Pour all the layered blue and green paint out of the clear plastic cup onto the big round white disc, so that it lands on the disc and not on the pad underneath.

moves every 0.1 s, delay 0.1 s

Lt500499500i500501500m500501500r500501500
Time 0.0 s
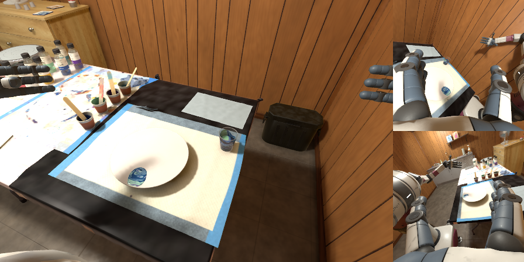C543 R575544310403507524525526593126t500425645i523574647m500574647r477574647e615490236 L414554339595507530530458414126t500576645i523426647m500426647r477426647e358570244

L503502501500500501500t500491500i500509500m500509500r500509500
L509504503501501502500t500488500i500512500m500512500r500512500
L520509506502502504500t500489500i500511500m500511500r500511500
L532514510502504507500t500492500i500504500m500504500r500504500
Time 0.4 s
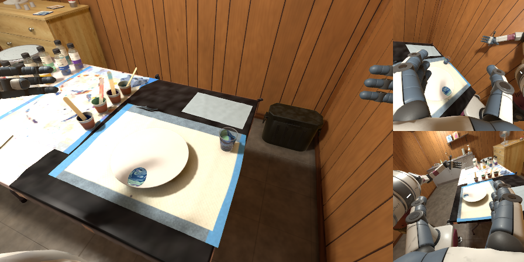C543 R575544310403507524525526593126t500425645i523574647m500574647r477574647e615490236 L417556340595508529530459414112t500566645i523436647m500436647r477436647e358570245

L540519513503505510500i500504500m500504500r500504500
L545522515503505511500t500501501i500502500m500502500r500502500
L547524516504505511500t500488502i500509501m500509501r500509501e499466531
L547524516504505512500t500498499i500501500m500501500r500501500
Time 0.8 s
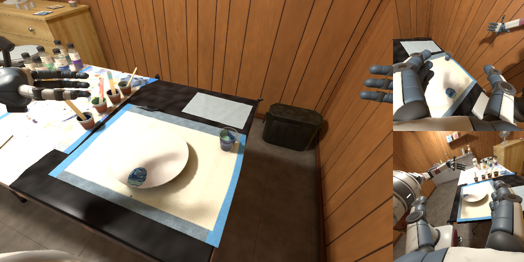C543 R575544310403507524525526593126t500425645i523574647m500574647r477574647e615490236 L434564345595520523529467410104t500562646i523441647m500441647r477441647e357562254

L547525516503505512500t500491500i500505500m500505500r500505500
L548525516503505512500t500481499i500510500m500510500r500510500
L547526516504505512500t500500499i500501500m500501500r500501500
L547526516504505511500t500508498i500495499m500495499r500495499
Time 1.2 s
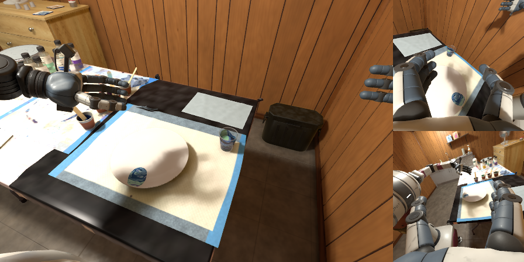C543 R575544310403507524525526593126t500425645i523574647m500574647r477574647e615490236 L454575352592535516526476406081t500548646i523449647m500449647r477449647e360545271

L547526516504505511500
L547527516504505512500t500507499
L547528515504505512500i500498500m500498500r500498500
L547528515504505511500
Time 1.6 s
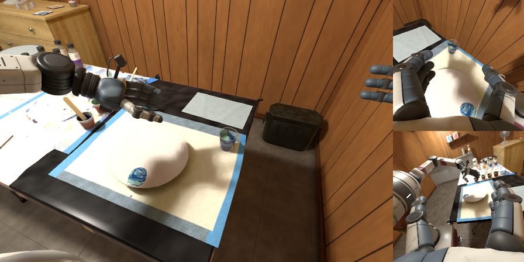C543 R575544310403507524525526593126t500425645i523574647m500574647r477574647e615490236 L473586358586550511521485403098t500559645i523443646m500443646r477443646e373531292

L547528515504505511500
L546528514504505512500
L546529514504505512500
R500500500 L546530513504505511500
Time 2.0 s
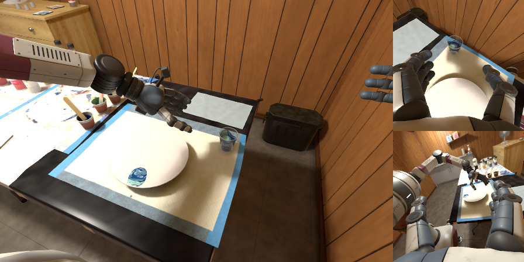C543 R575544310403507524525526593126t500425645i523574647m500574647r477574647e615490236 L492599364577563507514494401099t500559645i523442647m500442647r477442647e393525309

L544530511503504510500
L540529510503503508500
L531524507502502506500
L520517504
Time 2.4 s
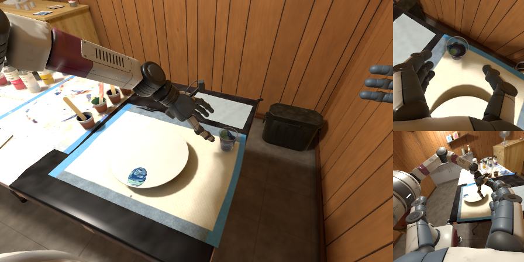C543 R575544310403507524525526593126t500425645i523574647m500574647r477574647e615490236 L509611369569572505509499400099t500559645i523442647m500442647r477442647e417526320

L510509501
L504504500
hold
hold
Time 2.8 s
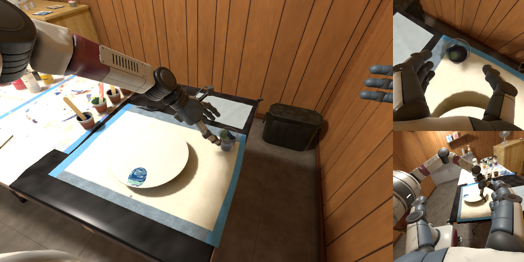C543 R575544310403507524525526593126t500425645i523574647m500574647r477574647e615490236 L513615369568573505508500400099t500559645i523442647m500442647r477442647e424529322

L500501500t500499500i500501500m500501500r500501500
L504506501t500489500i500509500m500509500r500509500
L510512502t500487500i500512500m500512500r500512500
L516520504t500490500i500512500m500512500r500512500
L520524504t500494500i500511500m500511500r500511500
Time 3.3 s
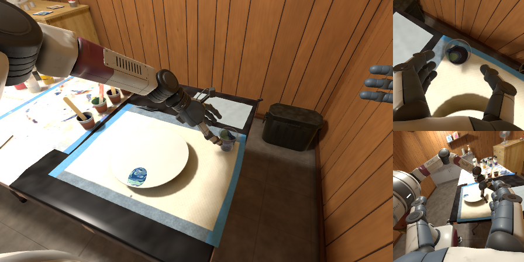C543 R575544310403507524525526593126t500425645i523574647m500574647r477574647e615490236 L515617370568573505508500400085t500552645i523449647m500449647r477449647e426531323

L521524503i500505500m500505500r500505500
L519520502t500495500i500504500m500504500r500504500
L513515501t500502500
L508509500t500490499i500509499m500509499r500509499
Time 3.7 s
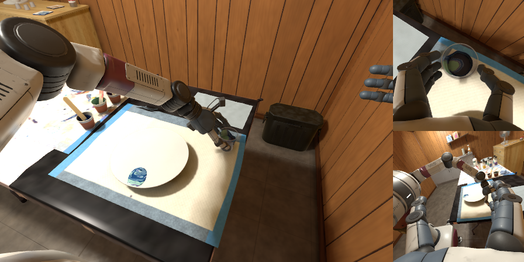C543 R575544310403507524525526593126t500425645i523574647m500574647r477574647e615490236 L524627371568573505508499400070t500546645i523458647m500458647r477458647e434539325

L504504500t500496500i500501500m500501500r500501500
Lt500489499i500505500m500505500r500505500
Lt500499500i500497500m500497500r500497500
Lt500501500i500497500m500497500r500497500
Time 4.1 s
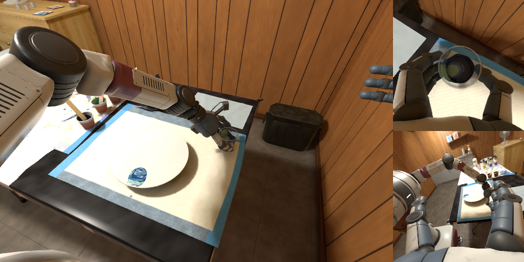C543 R575544310403507524525526593126t500425645i523574647m500574647r477574647e615490236 L526629371568573506508500400060t500540645i523463646m500463646r477463646e437541326

hold
Lt500495500i500505500m500505500r500505500
Lt500495500i500505500m500505500r500505500
Lt500495500i500505500m500505500r500505500
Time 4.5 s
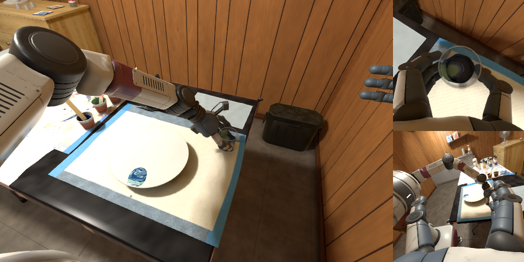C543 R575544310403507524525526593126t500425645i523574647m500574647r477574647e615490236 L526629371568573506508500400061t500540645i523461646m500461646r477461646e437541325

Lt500495500i500505500m500505500r500505500
Lt500495500i500505500m500505500r500505500
Lt500501500i500505500m500500501r500505500
Lt500501500i500505500m500499500r500505500
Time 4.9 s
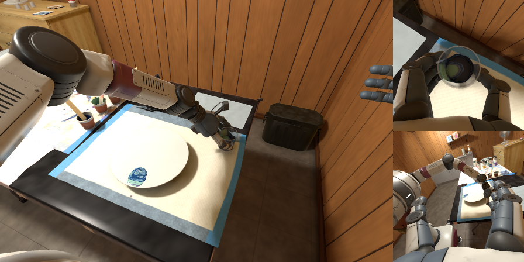C543 R575544310403507524525526593126t500425645i523574647m500574647r477574647e615490236 L526629371568573506508500400051t500535645i523468646m500466647r477468646e437541325

Li500505500r500505500
Li500499500r500505500
Li500499500r500499500
Lt500495499i500502500m500502500r500500499
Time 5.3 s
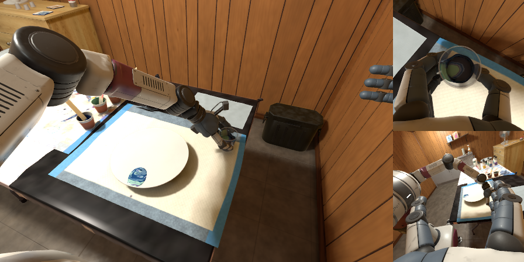C543 R575544310403507524525526593126t500425645i523574647m500574647r477574647e615490236 L526629371568573506509500400054t500537645i523471647m500465647r477473647e437541325

Lt500492498i500504499m500504499r500502499
Lt500490498i500505499m500505499r500505499
Li500505499
Li500505499m500505500r500506499
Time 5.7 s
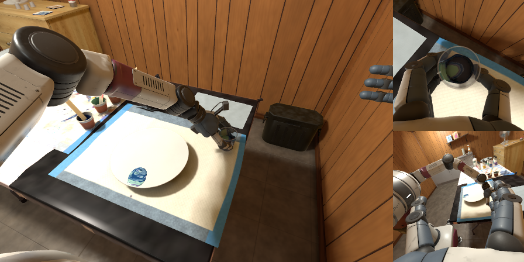C543 R575544310403507524525526593126t500425645i523574647m500574647r477574647e615490236 L526629371568573506509500400049t500534644i523472646m500467646r477472646e437541325

hold
hold
L500496500
L499490500
L496481500
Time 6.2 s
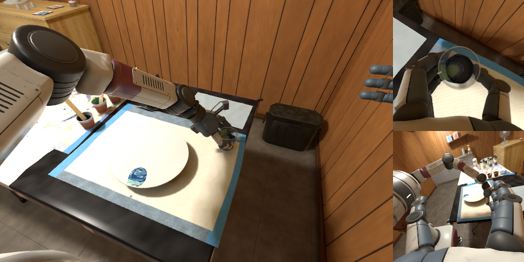C543 R575544310403507524525526593126t500425645i523574647m500574647r477574647e615490236 L526628371568573506509500400048t500534644i523472646m500468647r477473646e437541325

L491473499
L481468497500497500500
L470468495500493500500
L460475494500488500500
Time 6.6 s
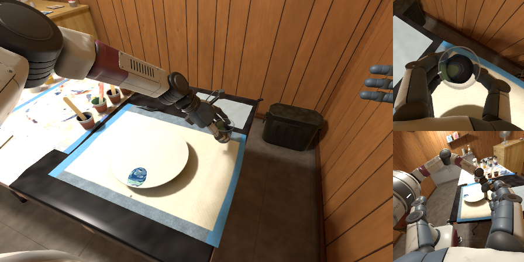C543 R575544310403507524525526593126t500425645i523574647m500574647r477574647e615490236 L520617371568573508512500401048t500534644i523472646m500468647r477473646e431532324

L455483493500485500500
L454490493500483500500
L457494494500482500500
L458497494500481500500
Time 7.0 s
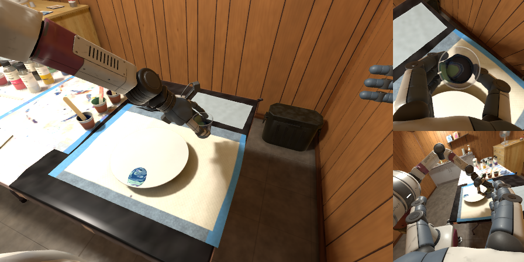C543 R575544310403507524525526593126t500425645i523574647m500574647r477574647e615490236 L501610368564573524534501406048t500534644i523472646m500468647r477473646e417518318

L458499494500481501500
L456500493502483503500
L453501493505485505500
L450502493508489507500
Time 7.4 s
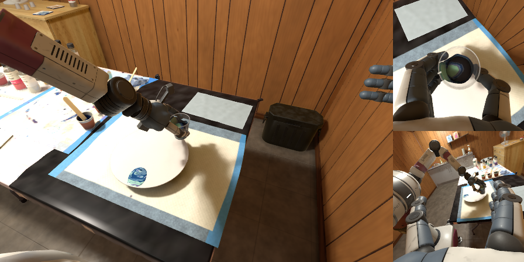C543 R575544310403507524525526593126t500425645i523574647m500574647r477574647e615490236 L483610366555573541557503418048t500534644i523472646m500468647r477473646e409509311

L449502493509495509500
L453503494510501512500
L459503495510506513500e493489489
L468502497508509512500
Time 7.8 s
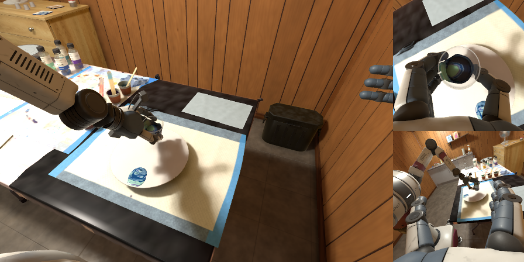C543 R575544310403507524525526593126t500425645i523574647m500574647r477574647e615490236 L462611363543573554560522423048t500534644i523472646m500468647r477473646e402503305

L477501498506509509500
L486501499504506506500
L492501499502504504500
L496500500501502502500
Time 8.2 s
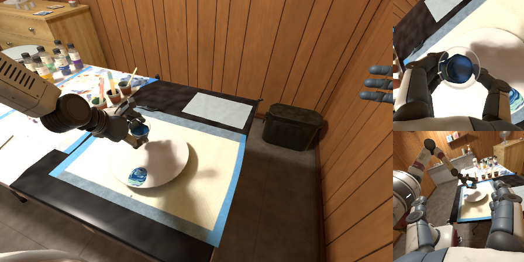C543 R575544310403507524525526593126t500425645i523574647m500574647r477574647e615490237 L454611362540573555548535419048t500534644i523472646m500468647r477473646e399502301

L499499500
hold
hold
L500500500
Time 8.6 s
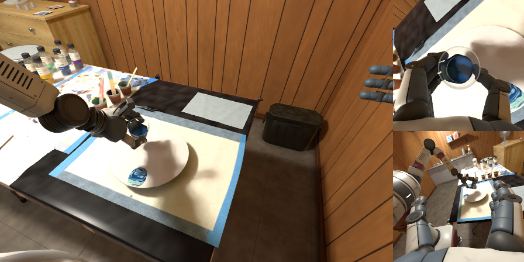C543 R575544310403507524525526593126t500425645i523574647m500574647r477574647e615490237 L453611362540573555547536419048t500534644i523472646m500468647r477473646e398501301

hold
hold
hold
L500500500501502502500
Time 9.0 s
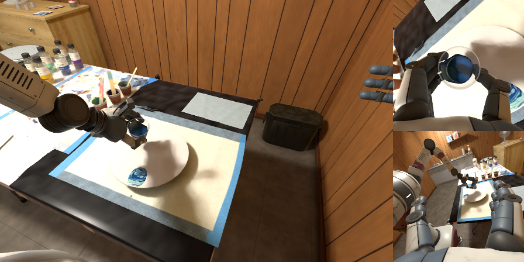C543 R575544310403507524525526593126t500425645i523574647m500574647r477574647e615490237 L453611362540573555547536419048t500534644i523472646m500468647r477473646e398501301

L500500501503505503500
L501499502505508506500
L501499503506511509500
L502499503507513510500
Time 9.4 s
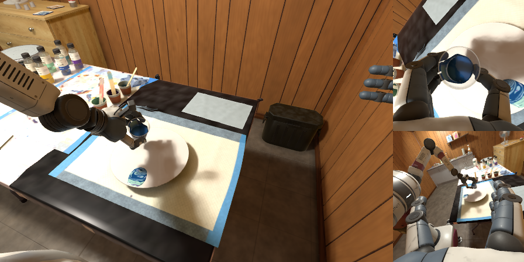C543 R575544310403507524525526593126t500425645i523574647m500574647r477574647e615490236 L453611363540573555537542417048t500534644i523472646m500468647r477473646e399501301

L502500502508514510500
L501500502508514511500
L502500502508514511500
L503499502508514510500
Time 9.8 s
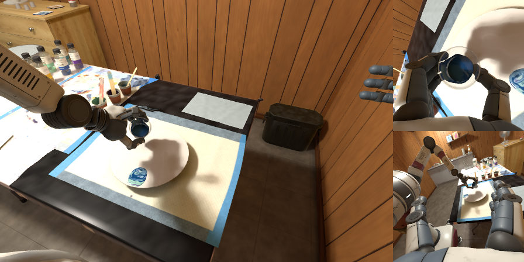C543 R575544310403507524525526593126t500425645i523574647m500574647r477574647e615490236 L454611364540573555512556418048t500534644i523473646m500468647r477473646e404499303

L502500502508513509500
L502500502508512509500
L503500501507511508500
L503499501507510507500
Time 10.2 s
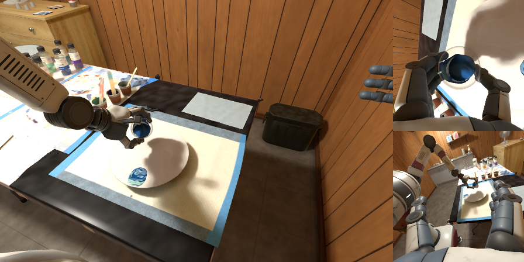C543 R575544310403507524525526593126t500425645i523574647m500574647r477574647e615490236 L455611364541572556489565425048t500534644i523473646m500468647r477473646e408498304

L502499501507510507500
L502499500507509506500
L503499500507508505500
L503499500507508505500
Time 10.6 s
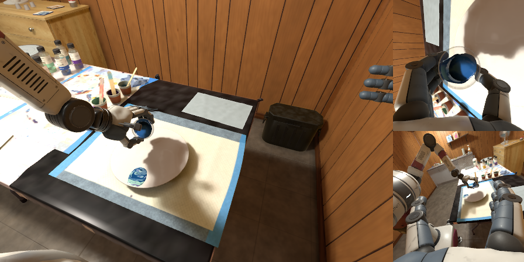C543 R575544310403507524525526593126t500425645i523574647m500574647r477574647e615490237 L456611365542570558473570434048t500534644i523473646m500468647r477473646e412497306

L502498500507508505500
L502498499507508505500
L502498499507507505500
L502498499507507505500
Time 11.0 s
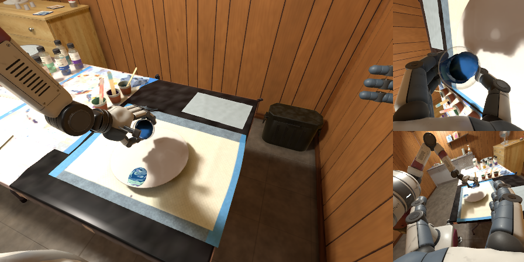C543 R575544310403507524525526593126t500425645i523574647m500574647r477574647e615490237 L457610365544567560461574446048t500534644i523473646m500468647r477473646e415497306

L502498499507507505500
L502497499508507505500
L502497499508507504500
L502497499508507504500
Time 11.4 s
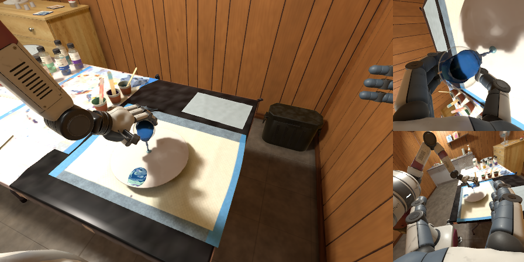C543 R575544310403507524525526593126t500425645i523574647m500574647r477574647e615490237 L458609364545564563450576459048t500534644i523473646m500468647r477473646e419496307

L502498499508506505500
L502497498508506505500
L502497498508506504500
L502497498509506504500
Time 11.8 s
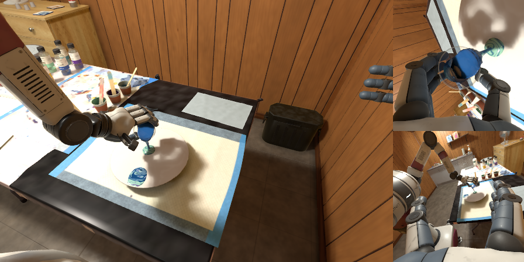C543 R575544310403507524525526593126t500425645i523574647m500574647r477574647e615490237 L459608364547559565442576473048t500534644i523473646m500468647r477473646e423496308

L502498498509506504500
L502498498509506504500
L501498498509506504500
L501498497509505504500
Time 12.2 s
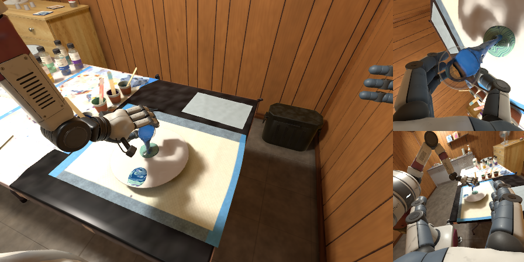C543 R575544310403507524525526593126t500425645i523574647m500574647r477574647e615490237 L460607363550553568435575488048t500534644i523473646m500468647r477473646e425497310

L501498497510505504500
L501498497510505504500
L501498497510505505500
L501497496511505505500
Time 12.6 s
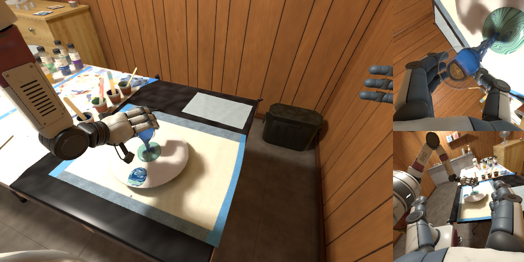C543 R575544310403507524525526593126t500425645i523574647m500574647r477574647e615490237 L460606362552547572430572504048t500534644i523473646m500468647r477473646e427499312

L502497496513505505500
L501498496514505505500
L500499495515506505500
L500499494516506505500
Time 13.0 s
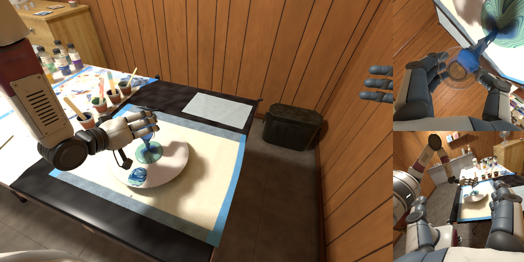C543 R575544310403507524525526593126t500425645i523574647m500574647r477574647e615490236 L461604360554537576426564522048t500534644i523473646m500468647r477473646e430502314

L500498494517505505500
L500498494518504506500
L500498494517503505500
L500497495515502504500
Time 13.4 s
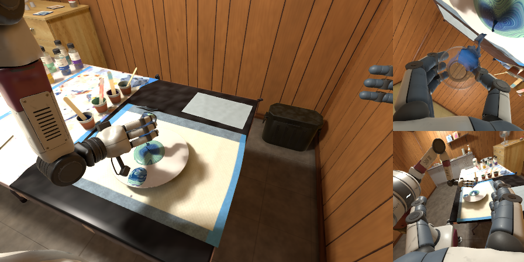C543 R575544310403507524525526593126t500425645i523574647m500574647r477574647e615490237 L461603358557522579423549542048t500534644i523473646m500468647r477473646e430510318

L499497496512502503500
L499497497509501502500
L500498498506501501500
L500499499
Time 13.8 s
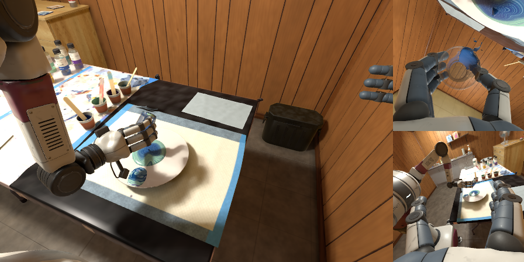C543 R575544310403507524525526593126t500425645i523574647m500574647r477574647e615490237 L460602356558512580423539550048t500534644i523473646m500468647r477473646e431516320

hold
hold
hold
hold
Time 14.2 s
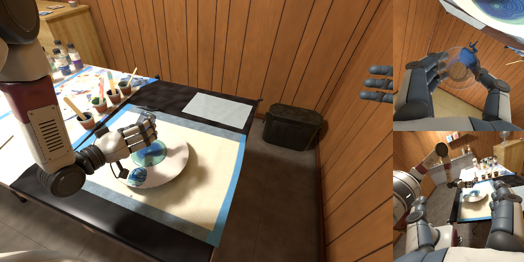C543 R575544310403507524525526593126t500425645i523574647m500574647r477574647e615490237 L460601356559511580423538551048t500534644i523473646m500468647r477473646e431516320

hold
hold
hold
hold
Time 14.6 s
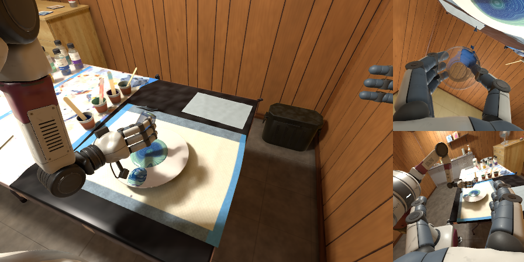C543 R575544310403507524525526593126t500425645i523574647m500574647r477574647e615490237 L460601356559511580423538551048t500534644i523473646m500468647r477473646e431516320

hold
hold
hold
hold
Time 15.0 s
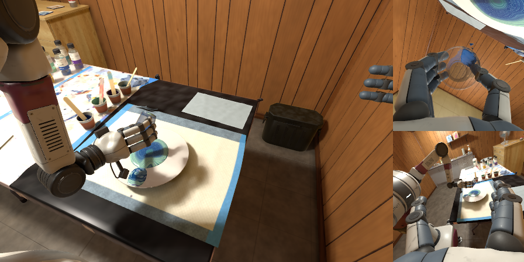C543 R575544310403507524525526593126t500425645i523574647m500574647r477574647e615490237 L460601356559511580423538551048t500534644i523473646m500468647r477473646e431516320

hold
hold
hold
hold
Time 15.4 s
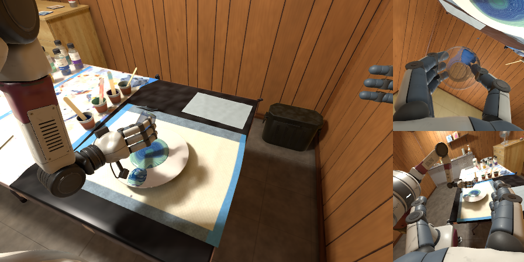C543 R575544310403507524525526593126t500425645i523574647m500574647r477574647e615490237 L460601356559511580423538551048t500534644i523473646m500468647r477473646e431516320

hold
hold
hold
hold
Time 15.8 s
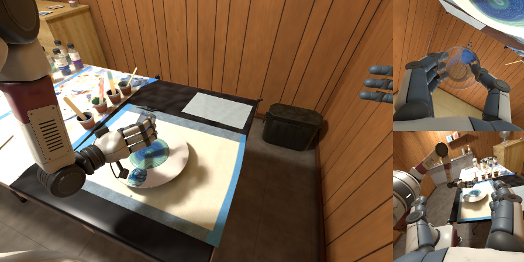C543 R575544310403507524525526593126t500425645i523574647m500574647r477574647e615490237 L460601356559511580423538551048t500534644i523473646m500468647r477473646e431516320

hold
hold
hold
hold
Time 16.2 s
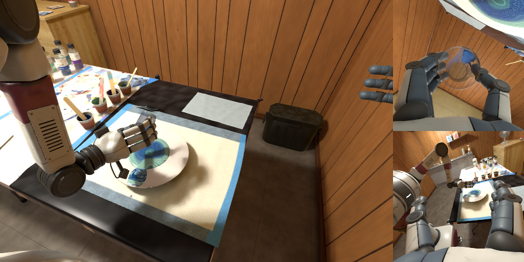C543 R575544310403507524525526593126t500425645i523574647m500574647r477574647e615490237 L460601356559511580423538551048t500534644i523473646m500468647r477473646e431516320

hold
hold
hold
hold
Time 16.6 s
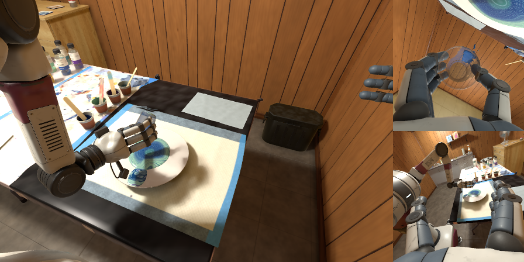C543 R575544310403507524525526593126t500425645i523574647m500574647r477574647e615490237 L460601356559511580423538551048t500534644i523473646m500468647r477473646e431516320

hold
hold
hold
hold
